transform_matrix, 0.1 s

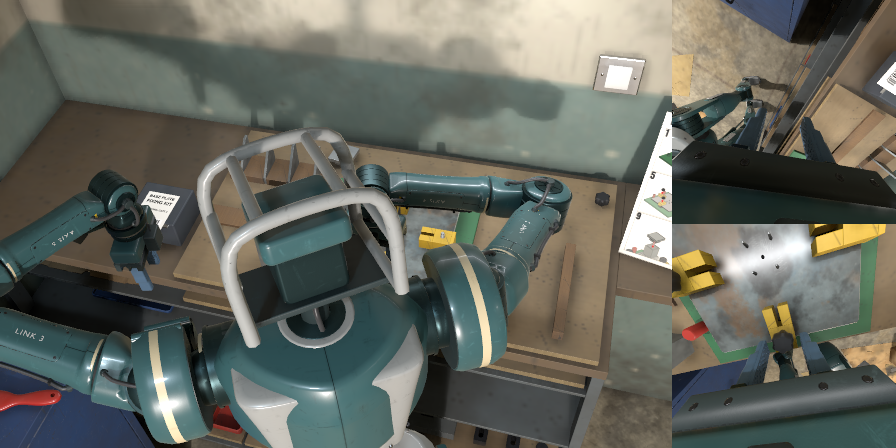R 358 -152 111, 0 0 -100, -52 -85 0, 44. L 366 265 221, 0 0 -100, 96 -27 0, 48. Base. Camera -535 24 1280, 65 -8 -76, -22 -97 -9
right matrix: 0.853 -0.522 0.002 0.358 -0.522 -0.853 0.002 -0.152 0.000 -0.003 -1.000 0.111; gripper: 0.044
left matrix: 0.273 0.962 -0.003 0.366 0.962 -0.273 -0.003 0.265 -0.004 -0.002 -1.000 0.221; gripper: 0.048
base: 0.000 0.000 0.000

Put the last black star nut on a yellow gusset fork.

right matrix: 0.903 -0.429 -0.001 0.363 -0.429 -0.903 0.000 -0.177 -0.001 0.001 -1.000 0.132
left matrix: 0.273 0.962 -0.003 0.365 0.962 -0.273 -0.003 0.265 -0.004 -0.002 -1.000 0.221
